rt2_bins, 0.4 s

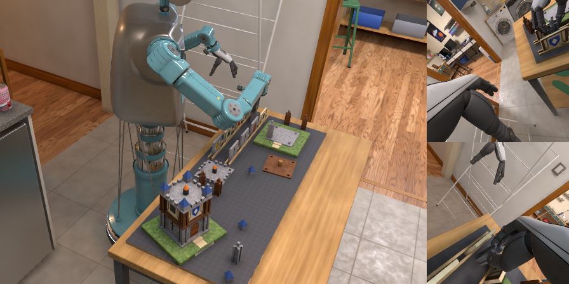R 471 7 77, -1 0 -100, 30 95 0, 17, tips 15 31 124, 24 64 125, 7 63 125. L 353 284 107, -4 0 -100, -100 0 4, 96, tips 15 12 123, 21 -106 124, 4 -106 125. Base. Camera 51 -1659 1059, 12 81 -57, 99 -9 7

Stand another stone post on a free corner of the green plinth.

0 128 128 133 128 128 128 251 128 131 127 128 125 127 127 125 127 128 128 128 128 128 128 0 128 128 128 128 128 128 128 128 128 128 128 128
